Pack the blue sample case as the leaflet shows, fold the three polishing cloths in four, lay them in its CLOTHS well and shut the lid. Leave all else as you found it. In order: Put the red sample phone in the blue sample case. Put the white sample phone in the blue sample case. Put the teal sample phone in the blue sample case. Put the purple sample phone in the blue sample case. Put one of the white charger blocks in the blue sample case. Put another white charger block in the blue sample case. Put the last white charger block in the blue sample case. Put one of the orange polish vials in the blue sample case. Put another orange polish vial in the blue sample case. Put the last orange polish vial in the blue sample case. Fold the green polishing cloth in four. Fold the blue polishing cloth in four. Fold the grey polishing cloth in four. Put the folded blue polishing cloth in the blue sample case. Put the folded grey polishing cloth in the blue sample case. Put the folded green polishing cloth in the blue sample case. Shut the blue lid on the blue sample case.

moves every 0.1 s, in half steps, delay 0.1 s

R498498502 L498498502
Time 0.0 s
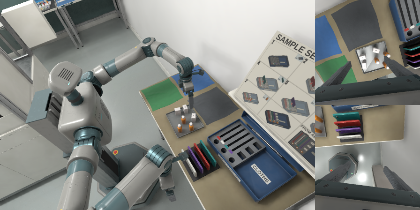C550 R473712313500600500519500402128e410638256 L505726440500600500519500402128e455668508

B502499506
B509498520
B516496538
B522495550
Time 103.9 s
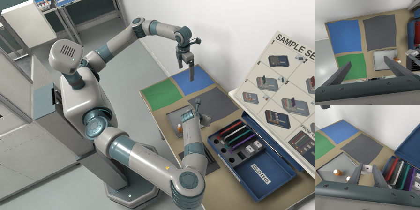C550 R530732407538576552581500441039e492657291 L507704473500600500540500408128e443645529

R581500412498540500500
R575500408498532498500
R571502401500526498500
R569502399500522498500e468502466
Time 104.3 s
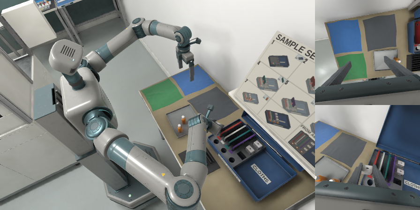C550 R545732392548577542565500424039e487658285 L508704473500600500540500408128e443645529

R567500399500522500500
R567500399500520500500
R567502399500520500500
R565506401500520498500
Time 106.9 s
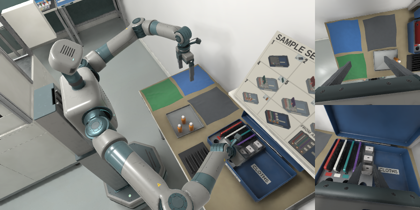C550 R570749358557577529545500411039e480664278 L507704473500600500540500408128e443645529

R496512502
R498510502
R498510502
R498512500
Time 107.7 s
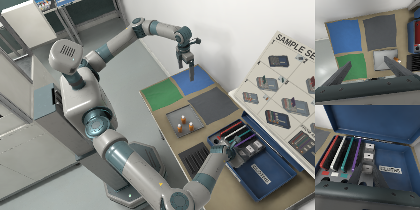C550 R570754358557577529545500411039e481666279 L507704473500600500540500408128e443645529

R498508502
R496508500
R498498500
hold
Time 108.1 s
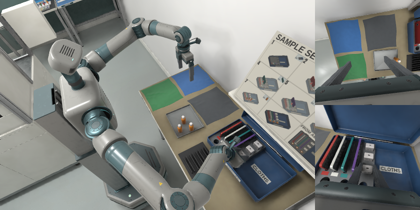C550 R570755358557576529545500411039e482666279 L507703473500600500540500408128e443645529

hold
hold
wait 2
R496498500500500500510
R496498500500500500505
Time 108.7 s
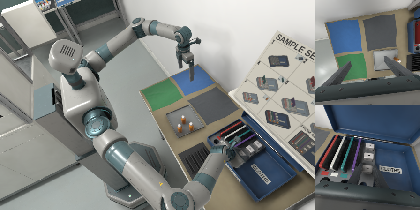C550 R570755358557577529545500411039e481666279 L507704473500600500540500408128e443645529

hold
hold
hold
hold
R498484502
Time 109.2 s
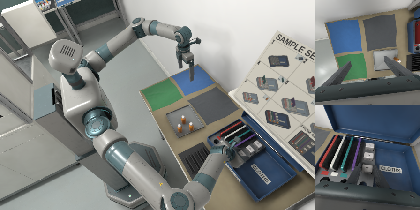C550 R569755358557577529545500411044e481666279 L507704473500600500540500408128e443645529

R496468502
R496446500
R492430502
R483422513498498502500
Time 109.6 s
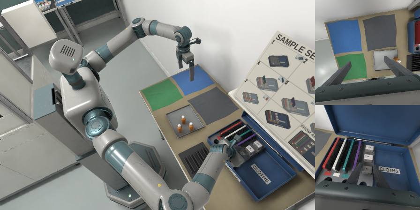C550 R569749358557577529545500411044e480665278 L508704473500600500540500408128e443645529

R471426529496496506496
R453448554491492514500
R436472575489488519496e536472536
R425488590487486523500e551474553
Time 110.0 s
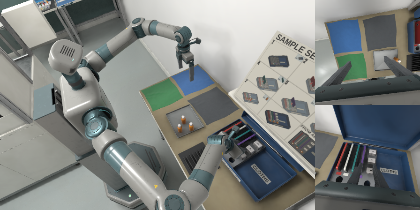C550 R564739363553580529548500412036e479661277 L507703473500600500540500408128e443645529

R421496594485486523500e557472561
R415498592485486523500e559474569
R413498590487488521500e555474569
R408498581487490519500
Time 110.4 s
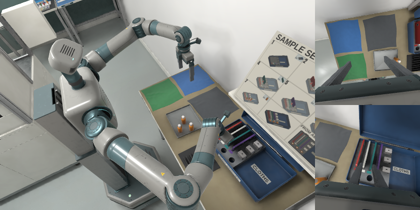C550 R551738379539588525555499416037e488657286 L508704473500600500540500408128e443645529

R402498575487490517497
R398496571489492517500
R396498569489492517500
R396498569489492515500e542480572
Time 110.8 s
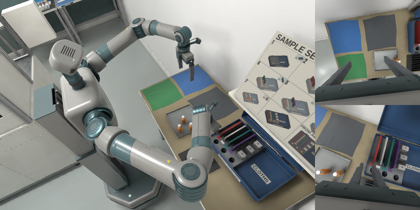C550 R534738392529594521559500419034e495653297 L507703473500600500540500408128e443645529

R396500569489492515500e544480584
R396498569489492515500e542480586
R399500565489492515500e539484590
R411506556489492513500
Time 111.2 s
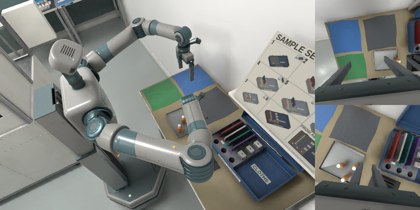C550 R517738404519597515563500422034e502650310 L507704473500600500540500408128e443645529

R432516543491494512500
R457526526
R479530513
R492522504
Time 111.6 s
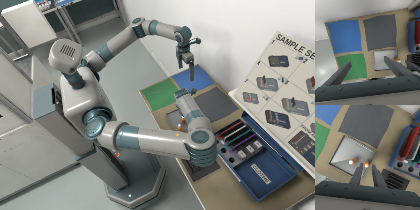C550 R506741410513598511565500424034e507649322 L507704473500600500540500408128e443645529

hold
hold
hold
R496502502
R496508500
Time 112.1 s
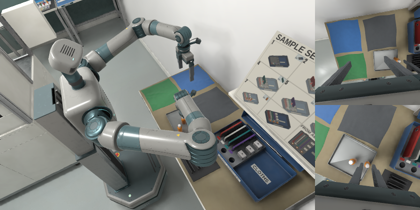C550 R506744410513599511565500424034e508651323 L507704473500600500540500408128e443645529

R496520500
R496528498
R496532500
R496532500
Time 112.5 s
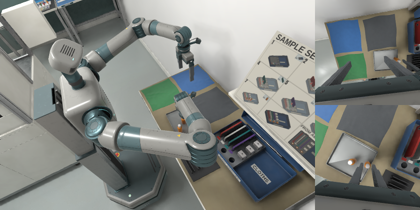C550 R506747410513599511565500424034e508653323 L507704473500600500540500408128e443645529

R496526500
R496520500
R498510502
R498504502
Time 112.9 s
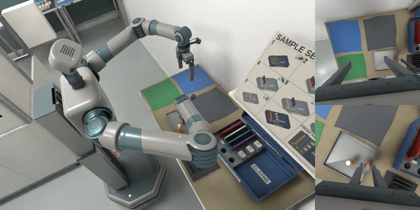C550 R505752410513599511565500424034e508656323 L507704473500600500540500408128e443645529

hold
hold
hold
R498498500500500500493
hold
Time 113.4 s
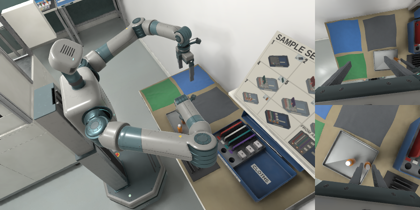C550 R506753410513599511565500424034e508657324 L507704473500600500540500408128e443645529

R498498500500500500493
hold
R498498502500500500493
hold
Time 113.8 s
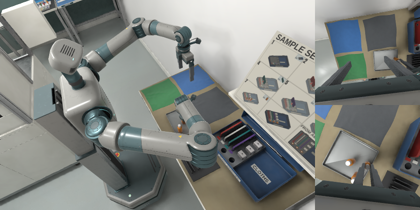C550 R506753410513599512565500424019e508657323 L507704473500600500540500408128e443645529

hold
hold
R498498500500500498493
R498498500500500498504
hold
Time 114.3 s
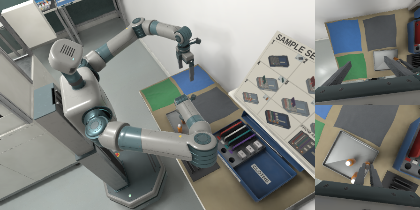C550 R506752410513598511565500424017e508657324 L507704473500600500540500408128e443645529

R496498500500500500500
hold
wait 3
R498486502
R498472502e500476504
